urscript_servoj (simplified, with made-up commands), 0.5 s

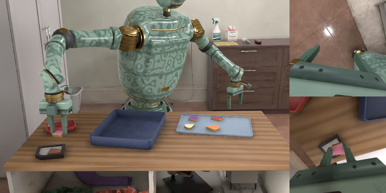R joints 86 106 -89 76 128 -82 -137, 305 -702 719, 0 1 -100, 78 62 1, 36. L joints -30 55 17 113 73 -77 33, 286 491 512, 2 0 -100, 0 -100 0, 110. Torso joints 113. Camera 1398 -1224 1216, -72 63 -30, 67 75 -3
right: servoj([1.4972, 1.8459, -1.5619, 1.3262, 2.2315, -1.4348, -2.3975])
right: rq_move(171)
left: servoj([-0.5246, 0.9641, 0.2978, 1.9700, 1.2673, -1.3452, 0.5729])
left: rq_move(0)
set_torso([0.113])

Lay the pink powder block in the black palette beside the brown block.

right: servoj([1.5289, 1.7899, -1.7045, 1.2310, 2.2415, -1.3121, -2.7416])
right: rq_move(177)
